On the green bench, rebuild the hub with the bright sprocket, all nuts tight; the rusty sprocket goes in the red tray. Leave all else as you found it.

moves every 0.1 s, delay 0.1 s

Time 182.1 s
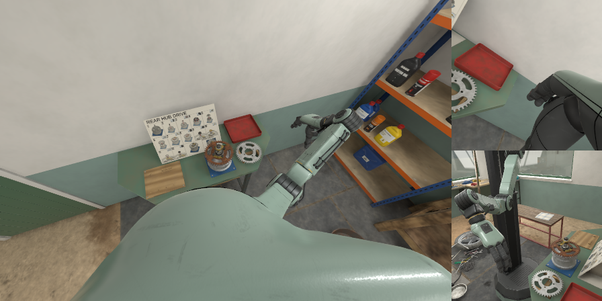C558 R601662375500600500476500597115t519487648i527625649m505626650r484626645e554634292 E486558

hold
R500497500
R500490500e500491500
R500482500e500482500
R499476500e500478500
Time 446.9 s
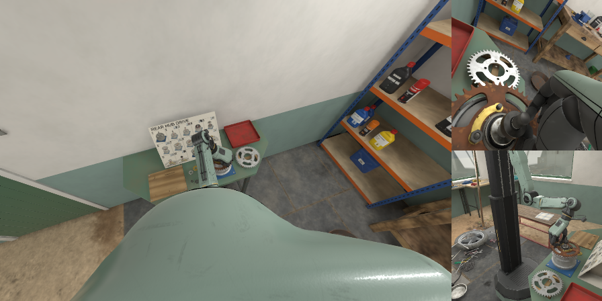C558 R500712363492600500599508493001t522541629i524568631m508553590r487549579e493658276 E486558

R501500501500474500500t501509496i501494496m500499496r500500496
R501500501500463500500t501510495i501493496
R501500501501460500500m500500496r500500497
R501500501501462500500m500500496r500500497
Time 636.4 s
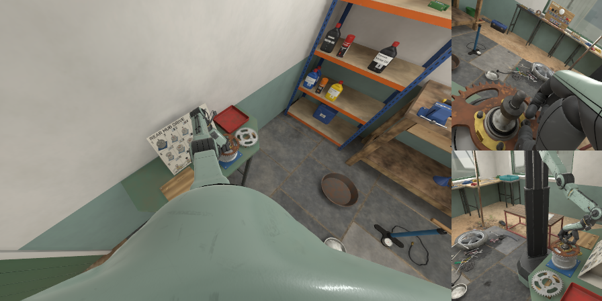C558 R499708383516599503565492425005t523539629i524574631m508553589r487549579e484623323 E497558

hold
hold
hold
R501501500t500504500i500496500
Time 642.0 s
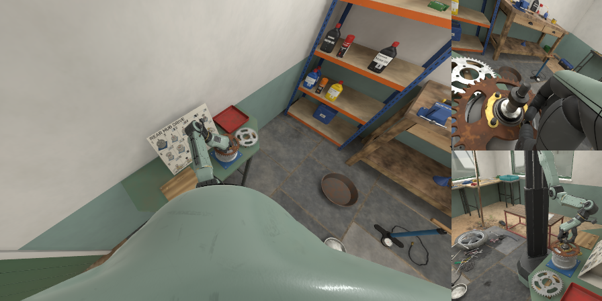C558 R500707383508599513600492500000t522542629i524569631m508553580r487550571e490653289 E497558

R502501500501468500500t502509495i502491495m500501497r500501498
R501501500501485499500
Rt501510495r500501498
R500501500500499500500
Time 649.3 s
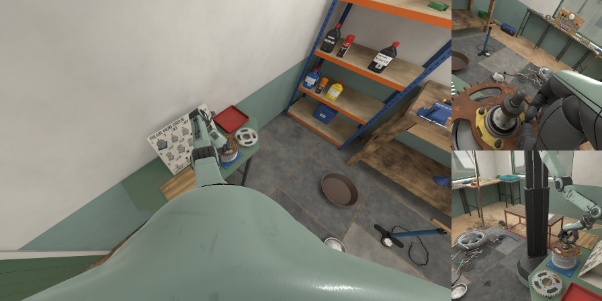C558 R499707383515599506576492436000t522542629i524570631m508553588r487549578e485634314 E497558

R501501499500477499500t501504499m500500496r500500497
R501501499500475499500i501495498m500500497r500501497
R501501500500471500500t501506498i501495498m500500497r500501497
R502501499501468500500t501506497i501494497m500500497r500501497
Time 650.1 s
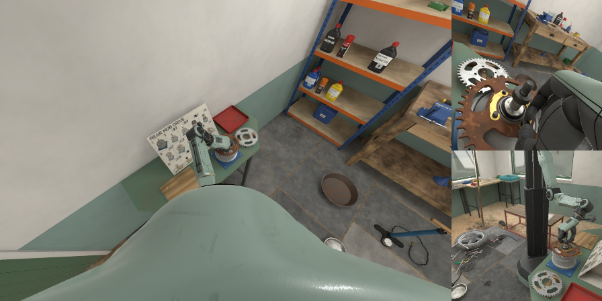C558 R500707383505599515597492521001t523542629i524570631m508553580r487550571e493657280 E497558

R501501500
Ri501491496m500500498r500501498
hold
R500500500500500501500t501505498i501496498
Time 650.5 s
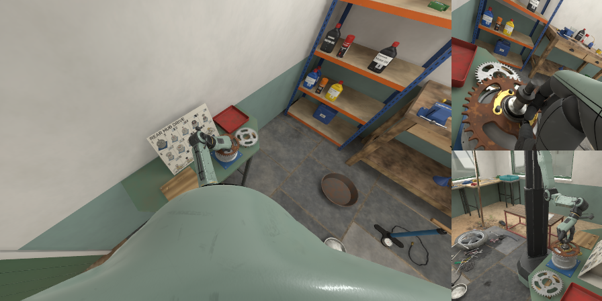C558 R500707383504599516595491529001t522542629i524569631m508554577r487551569e493658278 E497558

R501499500t501500500i501500500m500500501r500499501
R500498500500510501500t500499500
R499497500500527501500i500502500
R498498501499536500500t500499500
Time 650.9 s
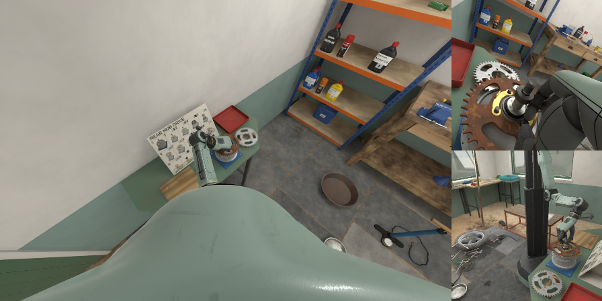C558 R500707383504599516598493518002t523541629i525569631m508554578r487551569e491655284 E497558

R497499502499536500500t500498500i499504500m500499505r500499505
R498500502499534500500m500500507r500499506
R499500500499531500500m500500507r500498507
R499499500500525500500m500499506r500499506
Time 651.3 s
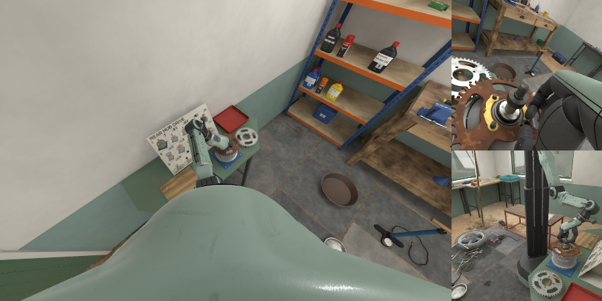C558 R500707383511599511594493465005t523539629i524573631m508553583r487550574e486643303 E497558

R499500500500520500500m500499505
R499501501499518501500
R499501501499518501500r500500501
R500501501500518500500
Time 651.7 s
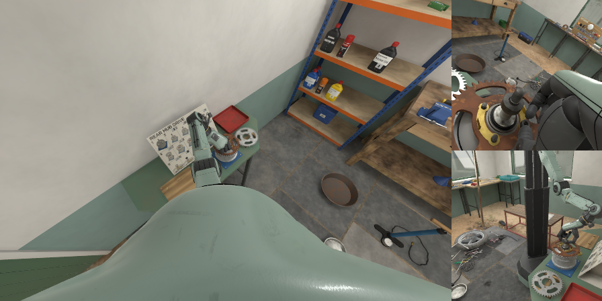C558 R499707383514599507578493438005t523539629i524574631m508552589r487549579e485633315 E497558

R500501501500515500500
R499500500499509501500
R500499500
R500499500500500500500
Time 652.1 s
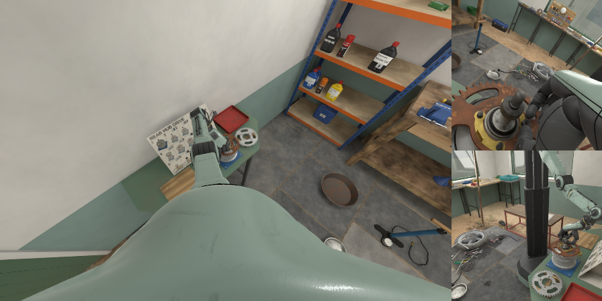C558 R499707383515599504565493424005t523539629i524574631m508552589r487549580e485624322 E497558

hold
Rt500502500i500498500
R501500500500499500500t499505500i500495500
Ri500495500
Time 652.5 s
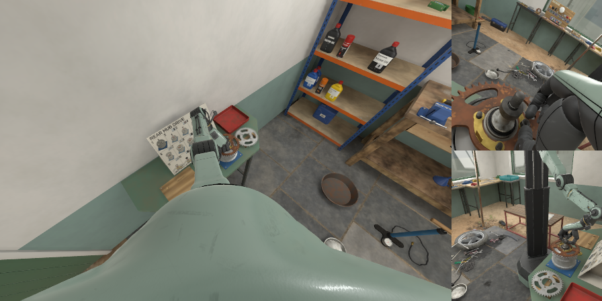C558 R499707383515599504565493425004t523540629i524572631m508552589r487549580e485625322 E497558

R500500500500498500500t500504500i501495500
R500500500500496500500t500501499i500498499
R500501500500492500500t501502497i501496497m500500498r500500498
R500501500500487500500m500500497r500500497
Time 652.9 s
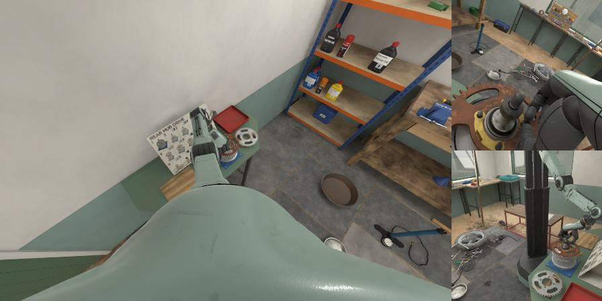C558 R499707383515599505569493428000t522542629i524570631m508552589r487549579e485629319 E497558

R501501500500481500500t501504498i501495498m500500496r500500496
R501500500500477500500t500505499i501494498m500500496r500500496
R501500499501475500500t500506499m500500496
R501501500501473500500t500507498i501493497m500500496r500501497
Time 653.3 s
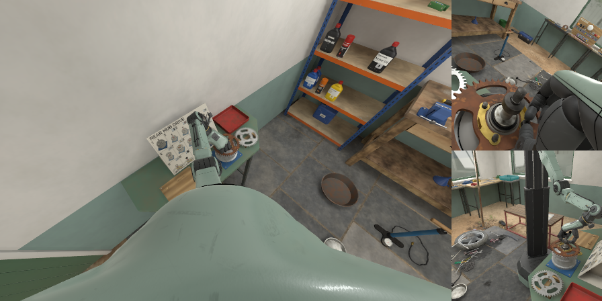C558 R500707383513599508587493451000t522542629i524569631m508552584r487549575e486642305 E497558

R501501500500469500500
R502501499500466499500t501508496i501492496m500501497r500501497
R502502499500463499500
R502502500500461500500t501509495i502491495m500501497r500501497
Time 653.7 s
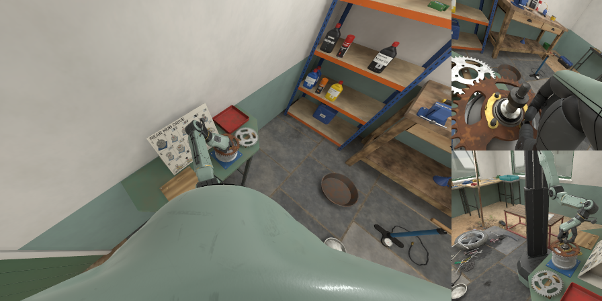C558 R500707383507599513600493497000t522542629i524569631m508553580r487550571e490654287 E497558

R502501500501473500500
R501501500501489500500
Rt501510495m500500498r500501498
hold
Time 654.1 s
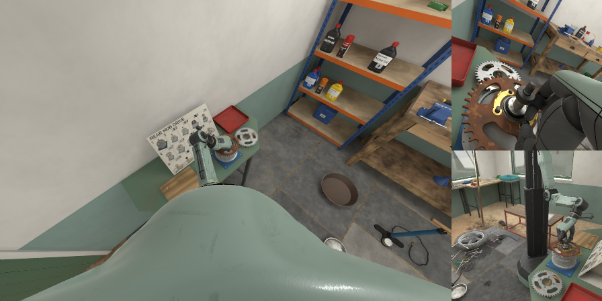C558 R500707383502599515595493529001t522542629i525569631m508554578r487551569e493657279 E497558

Rt501508496i501492496
R501500500t500504498i500497498m500500501r500500501
R501499500500501501500t500499500i500501500r500499501
R500498500500514501500
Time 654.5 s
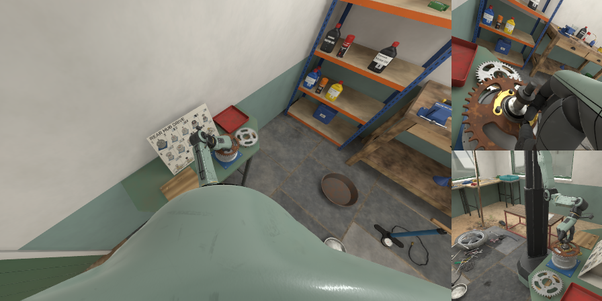C558 R500707383502599515596494529001t522541629i524569631m508554577r487551568e494657278 E497558

R499497500500531501500t500499500
R497498501499538500500t500498500i500503500m500500501r500500501
R497500501499537500500t500497500i499504500m500499505r500499504
R498500501499535500500t500499500m500499506r500499506
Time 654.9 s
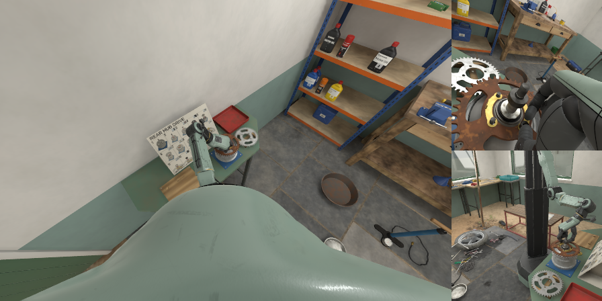C558 R500707383508599513598495479005t522539629i524572631m508553579r487550570e488649295 E497558

R499499500499531500500m500499508r500499507
R499499500500525500500m499500506r500499506
R499501501500521500500m499500505r500499504
R499501501499520501500r500499503
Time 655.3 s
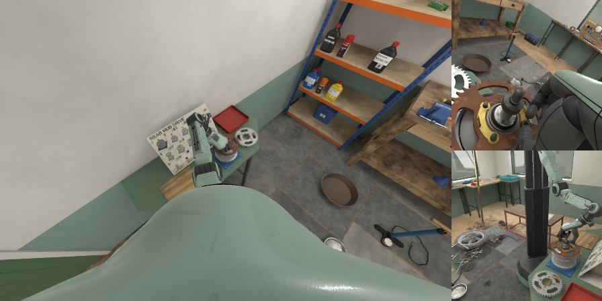C558 R499707383513599509581494442005t522539629i524574631m508552588r487549578e485637311 E497558

R499501501499520501500m500500502
R499501501500516500500r500500501
R500500500500508500500
hold
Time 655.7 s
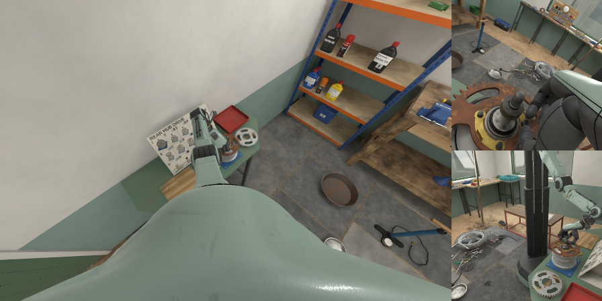C558 R499707383515599505566494425005t522539629i524574631m508552589r487548580e485627320 E497558

hold
R500500500
hold
hold
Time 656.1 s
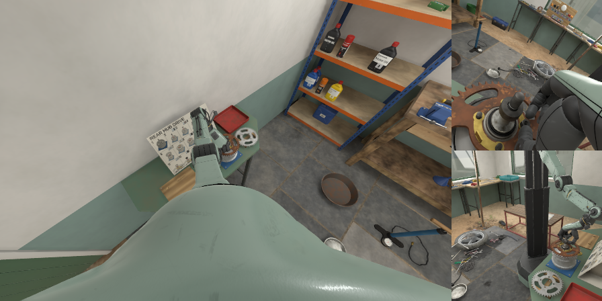C558 R499707383514599505566494425005t522539629i524574631m508552589r487548580e485627320 E497558

Rt500503500i501496500
R500500500500499500500t500505500i501494500
R500500500500498500500
R500500500500497500500t500499499i500499499
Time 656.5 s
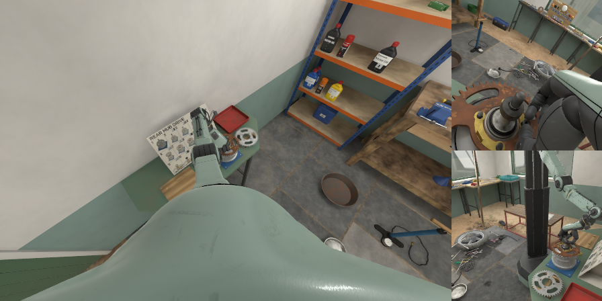C558 R499707383514599505567494426000t522542629i524570632m508552589r487548580e485628320 E497558

R500500500500493500500t500502498i500496498m500500499r500500499
R500500500500487500500m500500497r500501497
R500501499500480500500t500503499i501496498m500500496r500500497
R501501499500475500500t500504499i501495498m500500496r500500497
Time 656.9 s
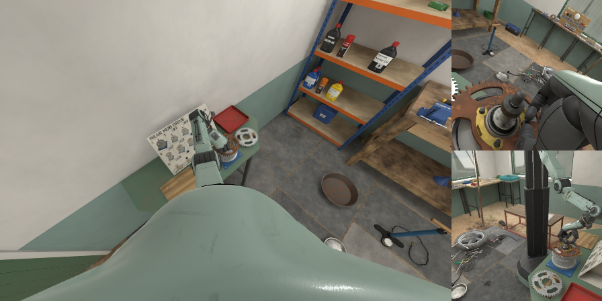C558 R499707383513599508580494440000t522542628i524570631m508552587r487549577e485636312 E497558

R501501499500473500500t500504498i501494497m500500496r500500497
R501501499500471500500t501505498m500500496r500500497
R502501499501467500500t501506497i501493497m500500497r500501497
R502501499501464500500t500507497m500501497r500501497
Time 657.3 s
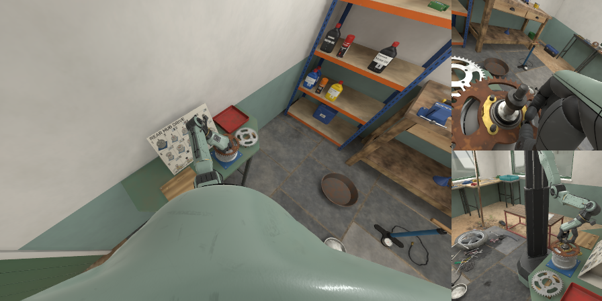C558 R500707383507599512598495480000t522541629i524569631m508553582r487549573e488649295 E497558

R502501500501461499500
R502501500500463499500t501509496i502492496m500501497r500501497
R502501500500477499500
R501501500
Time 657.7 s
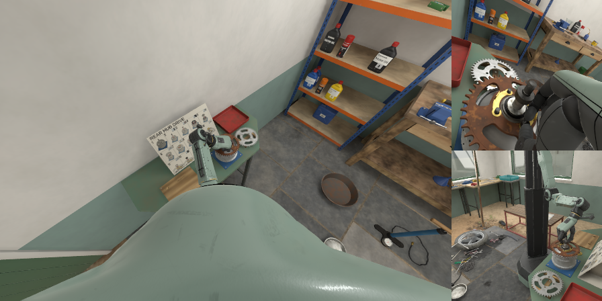C558 R500707383501599514596494529001t523541629i525569631m508554578r487550570e493657279 E497558

R500501500501499500500t501510495i501491495m500500498r500501498
hold
Rt501507497i501494497
R501499500500500501500t501502499i501498499m500500501r500499501
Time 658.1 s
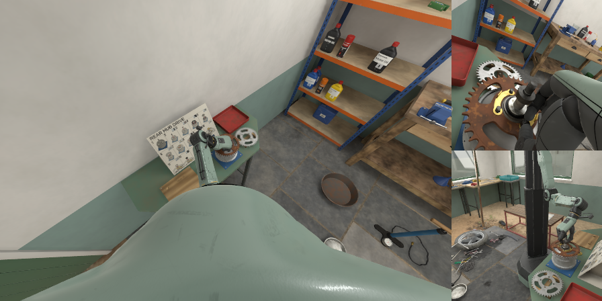C558 R500707383501599515595494529001t522541629i525569631m508554577r487551568e494658278 E497558

R501498500499504502500t500499500i501500500
R500498500500520501500i500501500
R498498500500534500500t500499500i500502500
R497498501500538500500t500499500i500502500
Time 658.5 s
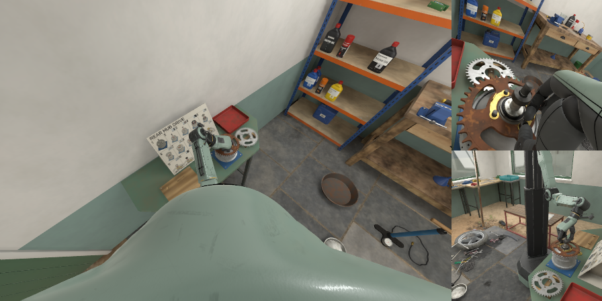C558 R500706383503599514600496502003t523540629i525570631m508554578r487550569e491654287 E497558

R497499502500536500500t500497500i500503500m500500501r500500501
R498500501499534500500t500499500i499503500m500499506r500499505
R499500500499530500500m500500507r500499507
R499500500499526501500m500500507r500499507
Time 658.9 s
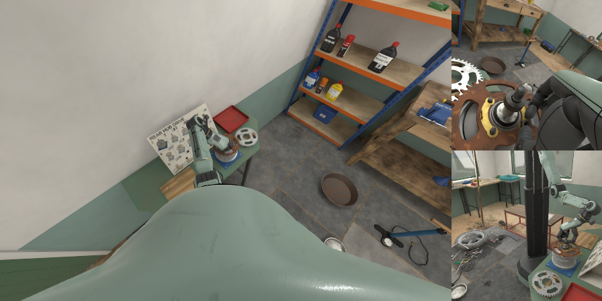C558 R500707383511599511588496453005t523539629i525573631m508553583r487549574e487642305 E497558

R499501501499523501500m500499506r500499505
R499501501499522500500
R499501501500519500500r500500502
R499500500500510501500m500500501
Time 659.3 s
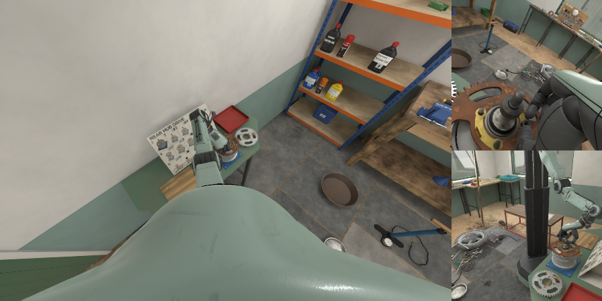C558 R499707383514599507568496426005t523539629i524573631m508552589r487548579e486630318 E497558

R500499500500503501500
hold
R500500500
Rt500503500i500497500
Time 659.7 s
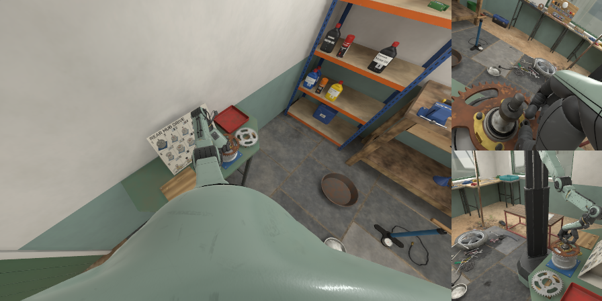C558 R499707383513599507566496425005t523539629i524573631m508552589r487549579e486629319 E497558

R500501500500499500500t499505500i500494500
R501500500500498500500
R500500500500498500500t499500500i500499500
R500500500500496500500t501502498i501497497
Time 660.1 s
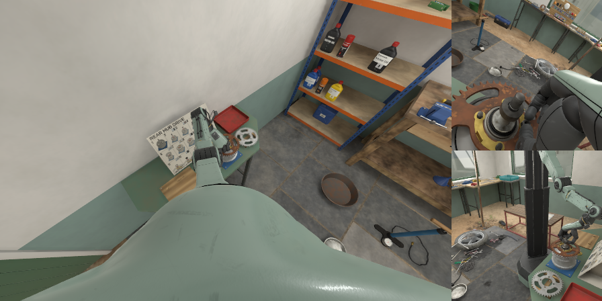C558 R499707383513599507567496426000t522542629i524570632m508552589r487549580e486630318 E497558

R500500500500491500500i501496497m500500497r500500497
R501500499500485500500t501503498i501495498r500500496
R501500499500477500500t501504498m500500496
R501500499500472500500t500505498m500500496r500500497
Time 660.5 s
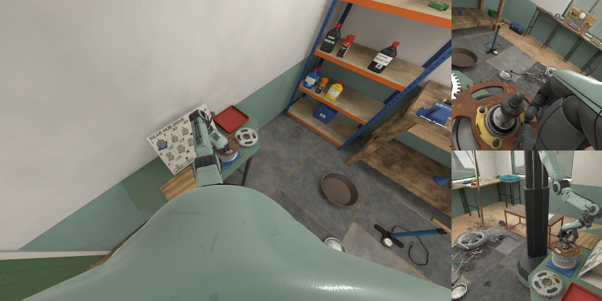C558 R500707383510599509582496443000t523541629i525569631m508552586r487549576e486639309 E497558

R502500500500470499500t500506498i501495498m500500496r500501497
R502501500501467499500t500507497i501494497m500500497r500501497
R502501500501464500500i501493497m500500497r500501497
R502501500500461500500t501508496i501493496m500501497r500501497
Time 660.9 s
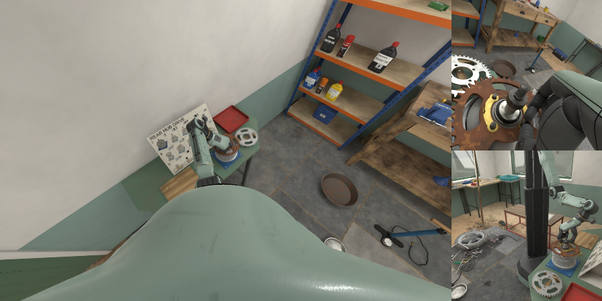C558 R500707383505599513599497490000t522541629i525569631m508552581r487550572e490651292 E497558

R503501500500460499500
R502501500501472499500t501509496i501492496m500501497r500501498
hold
R501501500t501510495m500501498r500501498
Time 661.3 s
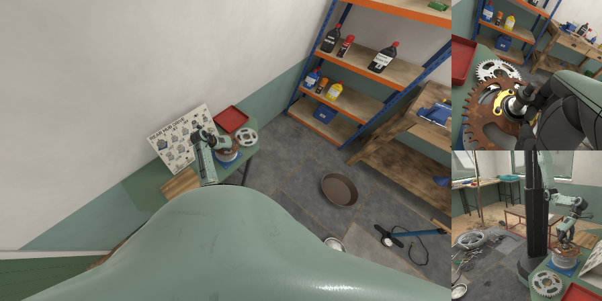C558 R500707383500599514595496530001t522541629i524569631m508554578r487551569e494657279 E497558

hold
Rt501509496m500500499
R501500500500500501500t500504499i500497499
R501499500499501502500t500499500i500501500m500500501r500500501
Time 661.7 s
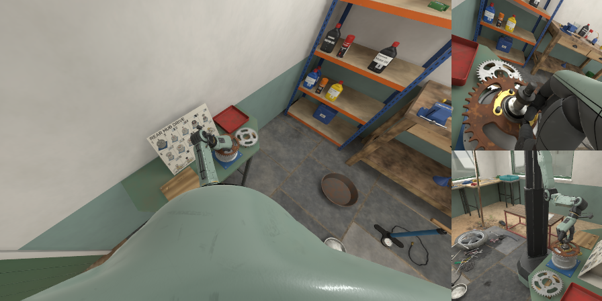C558 R500707383500599514595496529001t522541629i524569631m508554576r487552568e494657279 E497558

R500498500499514502500m500500501
R499497500500531501500t500499500i500502500
R497498500500538500500t500498500i500503500m500499501r500499501
R497500501500539499500t500498500i499504500m500499505r500498504
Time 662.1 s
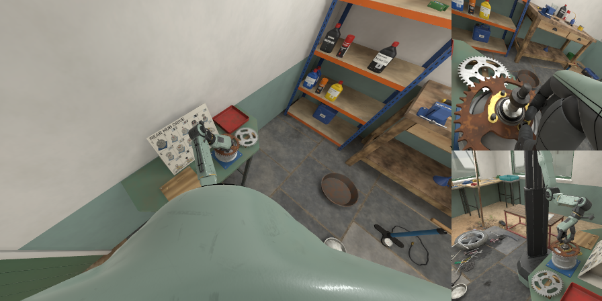C558 R500706383503599514600498492003t522540629i524571631m508554578r487551569e490652290 E497558

R497500501499538500500t500499500m500499507r500498506
R498500500499533500500m500500507r500499506
R499501500499528500500m500500506r500499506
R499501501500526500500m500500503
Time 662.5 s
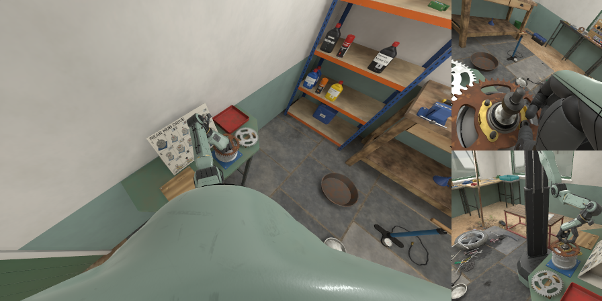C558 R500707383510599511583498445006t522539629i524574631m508553586r487549577e487640308 E497558

R499501501500525501500m500500503r500499503
R499501500499518501500
Rm500500502
R500499500
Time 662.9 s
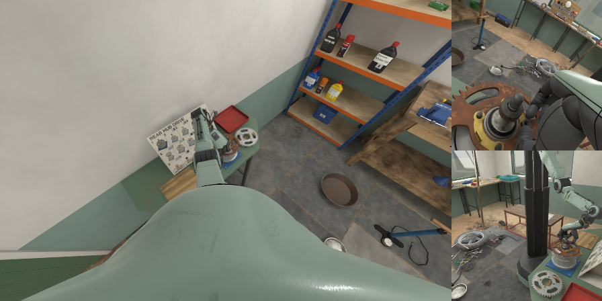C558 R499707382512599507566497425006t522539629i524574631m508553589r487548579e486631317 E497558

R500499500500500500500
hold
Ri500499500
Rt500504500i501496500
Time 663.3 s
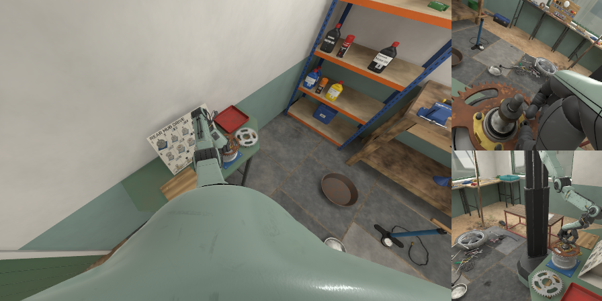C558 R499707383512599507566497425005t522539629i524574631m508552589r487548579e487630318 E497558

R500500500500499500500t500505500i501494500
R500500500500498500500i501494500
R500500499500498500500t500499499i500497499
R500500499500495500500t500502498i500497498m500500499r500500499
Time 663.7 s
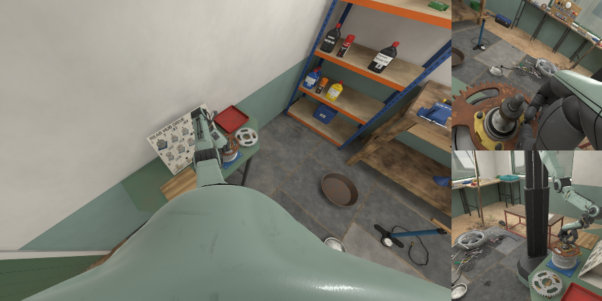C558 R499707383512599508567497426000t522541629i524569632m508552589r487548579e486631317 E497558

R500501499500489500500t500503497i500497497m500500497r500501497
R501501500500481500500t500504498i501496498m500500496r500500497
R501501499500474500500t500505498i501495498m500500496r500500497
R501500499500470500500m500500496r500500497
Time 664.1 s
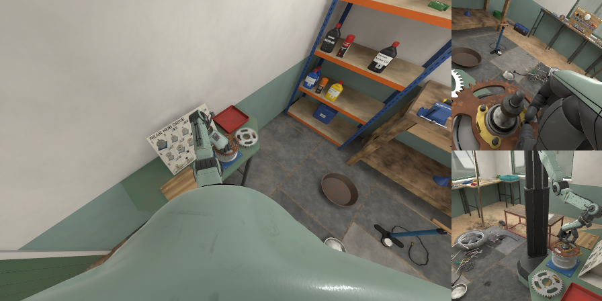C558 R500707383509599510585498447000t522541628i524569631m508553585r487548576e487640307 E497558

R502501499500466500500t501506498i501494497m500500496r500500497
R503501500501463500500m500500497r500501497
R503501500501461500500t501507497i501493496m500500497r500501497
R503501501501459499500
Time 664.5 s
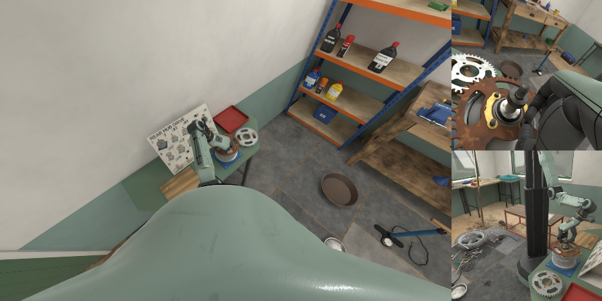C558 R500707383502599513600498499000t522541629i524569631m508553581r487549572e491653288 E497558

R502501501501466499500t501509496i502492496m500501497r500501497
R502501500501482499500
R501501500
R500501501500500500500t501510496i501491496m500500498r500501498
